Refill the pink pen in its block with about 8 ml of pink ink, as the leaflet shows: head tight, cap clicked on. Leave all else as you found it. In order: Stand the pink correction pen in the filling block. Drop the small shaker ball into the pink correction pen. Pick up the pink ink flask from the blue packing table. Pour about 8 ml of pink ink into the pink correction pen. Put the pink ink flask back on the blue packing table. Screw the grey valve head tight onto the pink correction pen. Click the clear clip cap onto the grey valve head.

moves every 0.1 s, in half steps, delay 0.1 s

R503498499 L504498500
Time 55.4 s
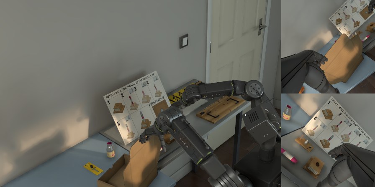C529 R529761659500600500429500570081t513490603i518589604m503590605r489590602l476588586e621721650 L500721551500600500571500430081t513510603i518411604m503410605r489410602l476412586e559716487

R503496499 L504496500
R503492499e500494500 L504490500e499492502
R504482500e499484502 L503482499e499482502
R504472502e499474502 L502472501e500472500
R504462502e499464502 L503462499e498462499
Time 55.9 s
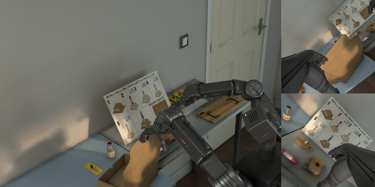C529 R529759659500600500429500570081t513490603i518589604m503590605r489590602l476588586e621719650 L500720550500600500571500430081t513510603i518411604m503410605r489410602l476412586e559714488

R503454499e498454499 L504452500e498454499
R503444499e498448499 L504444500e499446502
R503436499e499444497 L504434500e497442505
R504432500e499444497 L504432500e498440508
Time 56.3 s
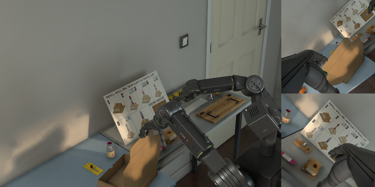C529 R529752659500600500429500570081t513490603i518589604m503590605r489590602l476588586e621711650 L500712550500600500571500430081t513510603i518411604m503410605r489410602l476412586e559706488

R504436500e498446499 L504436502e497442505
R504440502e498446499 L504442502e498444504
R502442501e497446501 L502444501e497444501
R502442501e498444499 L503442499e498444499
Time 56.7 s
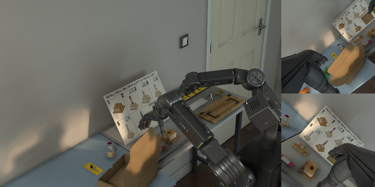C529 R529742659500600500429500570081t513490603i518589604m503590605r489590602l476588586e621702650 L500702551500600500571500430081t513510603i518411604m503410605r489410602l476412586e559697488

R503442499e498444499 L503442499e500442500
R504440500e500444500 L504440500e499442502
R504442500e500444500 L504442500e499444502
R504444500e499446502 L504444500e498444499
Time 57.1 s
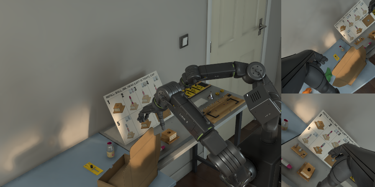C529 R529731659500600500429500570081t513490603i518589604m503590605r489590602l476588586e621693650 L500692551500600500571500430081t513510603i518411604m503410605r489410602l476412586e559688488

R502442501e497444501 L504442500e497444501
R503444499e497444501 L503442499e500442500
R503440499e498442499 L504440500e499442502
R504442500e500444500 L504442500e499442502
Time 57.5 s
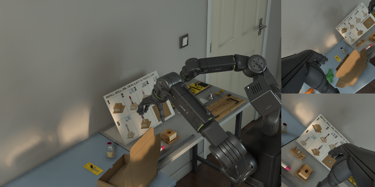C529 R529724659500600500429500570081t513490603i518589604m503590605r489590602l476588586e621684650 L500684551500600500571500430081t513510603i518411604m503410605r489410602l476412586e559679488

R504442500e500444500 L504442500e499444502
R504444502e499446502 L504444500e499444502
R504442502e497446501 L504442500e499444502
R502444501e497446501 L504442500e497444501
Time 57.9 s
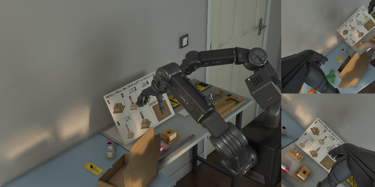C529 R529715659500600500429500570081t513490603i518589604m503590605r489590602l476588586e621675650 L500675550500600500571500430081t513510603i518411604m503410605r489410602l476412586e559670488

R503442499e498444499 L504440500e497442501
R503440499e498442499 L503440499e497442501
R504440500e500442500 L503440499e499440502
R504440500e500442500 L504440500e499442502
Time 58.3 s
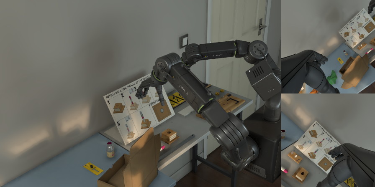C529 R529705659500600500429500570081t513490603i518589604m503590605r489590602l476588586e621666650 L500666550500600500571500430081t513510603i518411604m503410605r489410602l476412586e559661488

R504442500e499444502 L504442502e499442502
R504444500e499444502 L504444502e498444499
R504444500e499444502 L504442502e498442499
R504440500e498442499 L504440500e497442501
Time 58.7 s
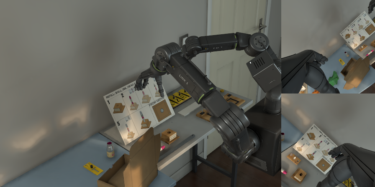C529 R529695659500600500429500570081t513490603i518589604m503590605r489590602l476588586e621657650 L500656551500600500571500430081t513510603i518411604m503410605r489410602l476412586e559652488

R504440500e498444499 L504440500e499442502
R504442500e498444499 L504442500e499444502
R503442499e498446499 L504442500e499444502
R503446499e497446501 L504444500e500444500
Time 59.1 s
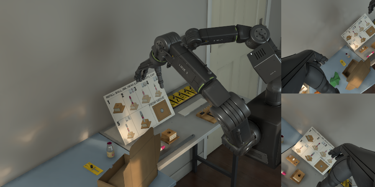C529 R529687659500600500429500570081t513490603i518589604m503590605r489590602l476588586e622647650 L500648551500600500571500430081t513510603i518411604m503410605r489410602l476412586e559643488

R503450499e499446502 L504450500e500446496
R504460500e498450504 L504460500e501452494
R504470500e499464502 L504470500e500464496
R504482500e499478502 L504480500e499478497
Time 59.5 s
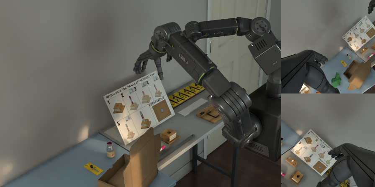C529 R529680659500600500429500570081t513490603i518589604m503590605r489590602l476588586e621639650 L500641551500600500571500430081t513510603i518411604m503410605r489410602l476412586e559635487

hold
R504494502
hold
hold
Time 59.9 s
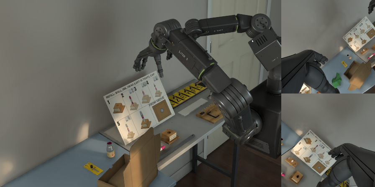C529 R529678659500600500429500570081t513490603i518589604m503590605r489590602l476588586e621638650 L500639551500600500571500430081t513510603i518411604m503410605r489410602l476412586e559634487

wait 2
R504502500495502502500
R507512499481506507500
R512528499460514514500e520516532
R516542499434526522500e537524548
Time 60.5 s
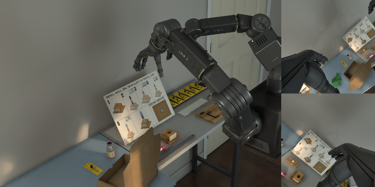C529 R529679659498600495430503572081t513490603i518589604m503590605r489590602l476588586e623639653 L500639550500600500571500430081t513510603i518411604m503410605r489410602l476412586e559634487

R522550499407540529500e552536564
R529552500380556534500e568552581
R533546509355574536500e585570591
R541536526331594536500e606586594
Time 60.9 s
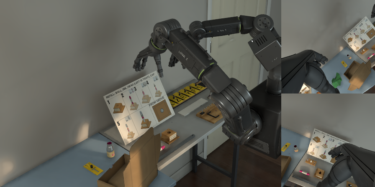C529 R531687657477583450444531577081t513490603i518589604m503590605r489590602l476588586e633646664 L500639551500600500571500430081t513510603i518411604m503410605r489410602l476412586e559634487

R550526554307614531500e625604592
R564526594286632523500e643616581
R586540637270646516500e658628563
R617574674256656507500e672634539
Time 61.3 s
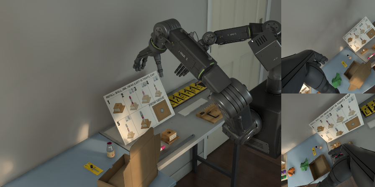C529 R536689665426503433473590534081t513490603i518589604m503590605r489590602l476588586e654662677 L500639551500600500571500430081t513510603i518411604m503410605r489410602l476412586e559634487

R653624691244662499500
R693680681240664495500
R728724645245662493500
R750740598264656495500
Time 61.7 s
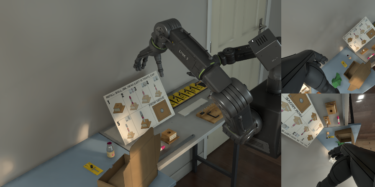C529 R559708698412481543455563437081t513490603i518589604m503590605r489590602l476588586e682684677 L500639551500600500571500430081t513510603i518411604m503410605r489410602l476412586e559634487

R760734549287650497500
R755716503311640498500
R739688457334630497500
R711656422353616497500
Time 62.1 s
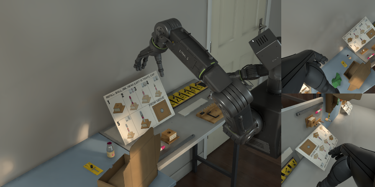C529 R602747708468562571407493465081t513490603i518589604m503590605r489590602l476588586e706698662 L500639551500600500571500430081t513510603i518411604m503410605r489410602l476412586e559634488

R678624403372602495500
R642592399393586496500
R607564409416568496500e547512423
R573540428440550496500
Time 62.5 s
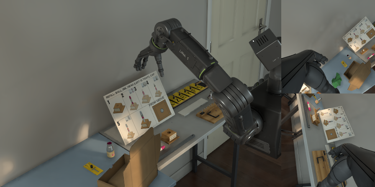C529 R631768692497598522404491527081t513490603i518589604m503590605r489590602l476588586e718702646 L500639551500600500571500430081t513510603i518411604m503410605r489410602l476412586e559634488

R544522454461530497500
R523510475
hold
hold
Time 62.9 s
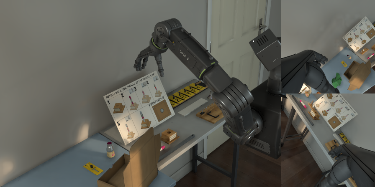C529 R639772684500600500411500545081t513490603i518589604m503590605r489590602l476588586e721703641 L500639551500600500571500430081t513510603i518411604m503410605r489410602l476412586e559634488

hold
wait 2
L498500495
L496504489504500500500
L491510481508500497500
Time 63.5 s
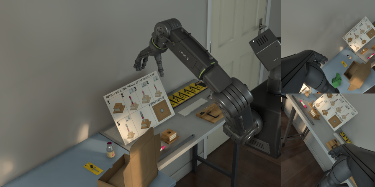C529 R639772683500600500411500545081t513490603i518589604m503590605r489590602l476588586e721702641 L500639551500600500571500430081t513510603i518411604m503410605r489410602l476412586e559634487

L487516472513500495500e481536465
L482524463519500493500e470552455
L478532459521502492500e461568446
L474542461526504492500e453582445
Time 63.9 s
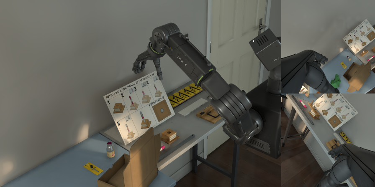C529 R639772684500600500411500545081t513490603i518589604m503590605r489590602l476588586e721703641 L498641547502600508571504430081t513510603i518411604m503410605r489410602l476412586e555641481

L471550469528506491500e444596445
L472556480531510490500e433612451
L474560499534514489500e422624463
L477562520536518490500e409636482
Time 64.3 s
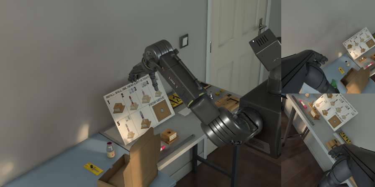C529 R639772683500600500411500545081t513490603i518589604m503590605r489590602l476588586e721702641 L493650542509596526568513428081t513510603i518411604m503410605r489410602l476412586e545658472

L483558545537524493500e402642502
L493550572537530495500e391642530
L508534601536534499500e385636561
Re502500501 L529516626536540504500e382624592
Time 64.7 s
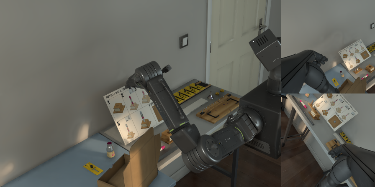C529 R639772683500600500411500545081t513490603i518589604m503590605r489590602l476588586e721703641 L491658550516590542560525424081t513510603i518411604m503410605r489410602l476412586e528681475

L551496645536544508500e380608623
L576476664535548510500e386582654
L600466682529548509500e396552683
L624470702518548504500
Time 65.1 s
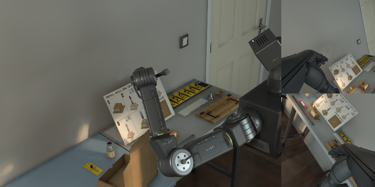C529 R638772683500600500411500545081t513490603i518589604m503590605r489590602l476588586e721702641 L499658573524581553540542418081t513510603i518411604m503410605r489410602l476412586e510696497

L650488723502546496500
Re500500500 L677516740482542492500e462468727
L702550743465534495500e490446729
L720580727454524503500e517428713
